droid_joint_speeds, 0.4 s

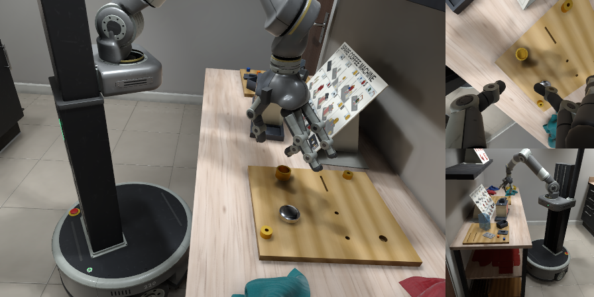R joints 32 43 -57 96 23 76 -50, 257 -545 952, 8 -1 -100, 27 -96 3, 58, tips 0 -41 176, 30 125 156, 0 40 178, -30 123 158. Torso joints 717. Base. Camera -188 -994 1329, 46 69 -55, 86 -51 8

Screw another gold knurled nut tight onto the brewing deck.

[0.71, 0.36, 0.37, -0.57, -0.06, 0.02, -0.70, 0.62, 0.000, 0.000, 0.000, 0.000, 0.000, 0.000, 0.000, 0.000, 0.000, 0.000, 0.000, 0.000, 0.000, 0.000, 0.000, 0.000]
